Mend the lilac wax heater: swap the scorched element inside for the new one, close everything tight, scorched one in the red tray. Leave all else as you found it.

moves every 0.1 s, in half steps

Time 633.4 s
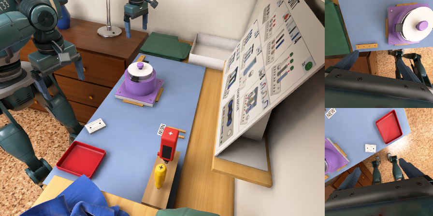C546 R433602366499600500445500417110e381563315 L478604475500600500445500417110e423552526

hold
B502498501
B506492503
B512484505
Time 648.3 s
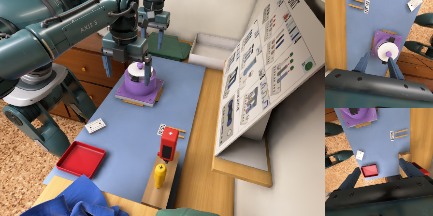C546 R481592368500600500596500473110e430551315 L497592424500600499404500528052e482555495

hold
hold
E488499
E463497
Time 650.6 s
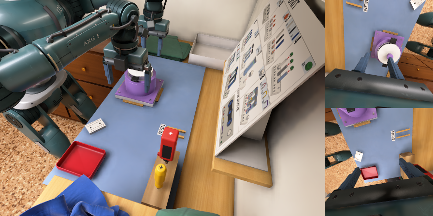C546 R481600368500600500596500473110e430558315 L497600424500600500404500528052e482562495

hold
hold
hold
R500504506500500500460 L499506504
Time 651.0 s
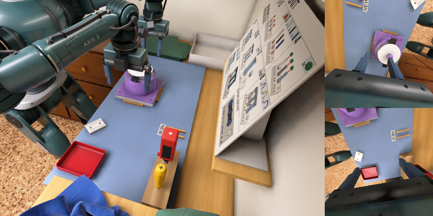C546 R481600368500600500596500473110e430558315 L497600424500600499404500528052e482562495

R500518537500500500460 L493528535
R500530573500500500460 L486550568
R501536591500500500460 L483562586500500500500
R499536592500500500460 L481560587
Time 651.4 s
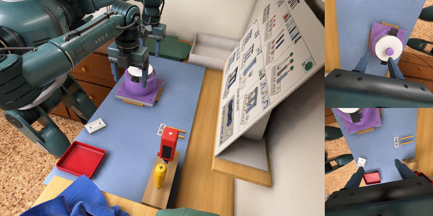C546 R481605381500600500596500473083e437560322 L495609436500600500404500528052e479568508

R499540590e539506557 L481560585
R501538591e537504562 L483556580
R501536591e535508565 L490536551
R499536590e534512567
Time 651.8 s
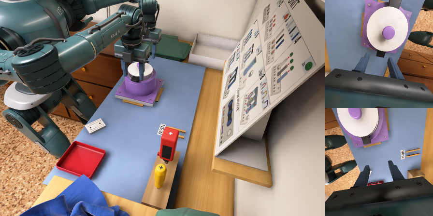C546 R481613401500600499596500473052e445561336 L491620451500600499404500528052e471574523

R498538588e533518570 L499500498502500499500
R499536584e526516568
R500522552502500499500
hold
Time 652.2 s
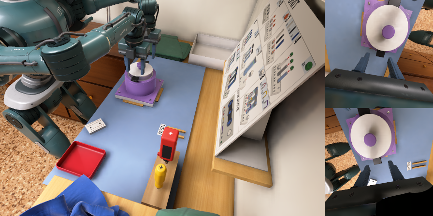C546 R481620417500600499596500473052e451564349 L491620451500600500404500528052e472574523

hold
L500500500
R501500502
hold
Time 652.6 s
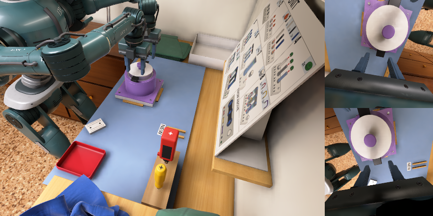C546 R481620417500600500596500472052e451565349 L491620451500600500404500528052e472574523

R498514499 L499514502e498498501
R492538494 L493536506
R490554495 L492550509500498500500
R493554498500498500500 L495550506
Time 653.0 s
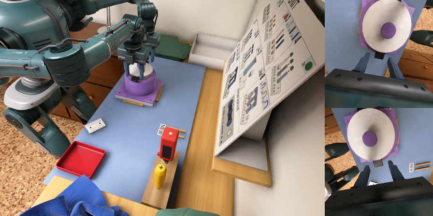C546 R480626416500600500596500472052e451568348 L490625452500600500404500528052e471576524

R498538499 L499536502
R499518498 L500516500
hold
hold
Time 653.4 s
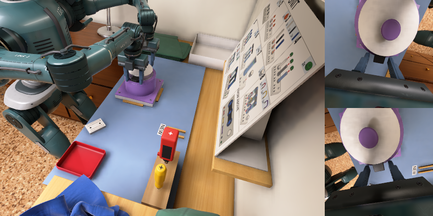C546 R480632416500600500596500473052e451571347 L490631452500600500404500527052e470578525

R500498500500500500460 L500500500500500500460
R500498500500500500460 L500500500500500500460
R500500500500500500460 L498500501500500500460
R500500500500500500460 L500500500500500500462
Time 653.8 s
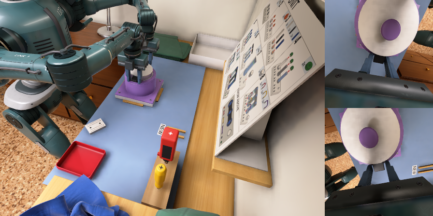C546 R480632416500600500596500473033e451571347 L490631453500600500404500527029e470578525

R500500500500500500467 L500500500
hold
R500480500 L500480500
R500448500e497470503 L500446500
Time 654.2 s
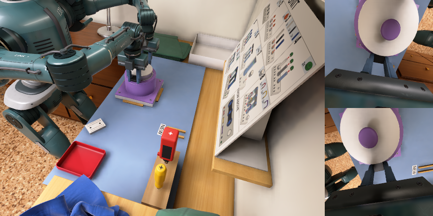C546 R480632416500600500596500473028e451570347 L490631453500600500404500527028e470578525

R502422499e492454502 L503420497
R503414495 L505414494
R522434481 L524434481
R553466460 L555466459
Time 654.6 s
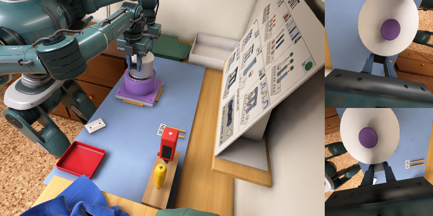C546 R482615415500600500596500473028e450562347 L492614451500600500404500527028e472572522

R575490443 L575490443500500500500e539484433
R580500437500500500500 L582500437
R580500437 L580502437
R578506438 L578506438
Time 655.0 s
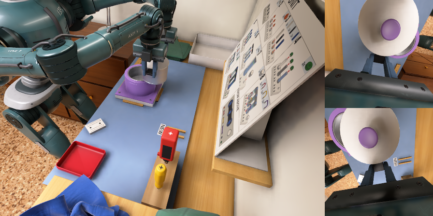C546 R498613402500600500596500473028e450564345 L509612438499600500404499527028e480570506

R575522443500502500500e505512511 L575522443
R567548450 L567548450
R553568460 L553570460499500498500
R543584469 L541584469
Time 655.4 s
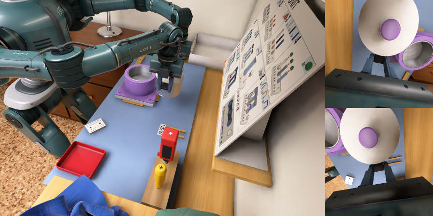C546 R512620392499600500596501473028e451570348 L522619428499600500404499527028e485574491

R533588476 L531590477e507534467
R522588483 L520590484
R512576490 L510578491
R503558497 L501560498
